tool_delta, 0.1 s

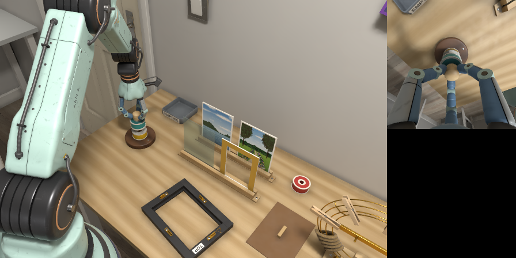R -208 719 867, 1 100 0, -21 0 -98, 23, tips 0 -19 146, 18 10 146, -17 9 146. Base. Camera 841, 0 67 74, 100 1 0

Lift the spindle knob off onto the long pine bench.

R500500495500500502485t500516492i479486487m520490488 B500500500
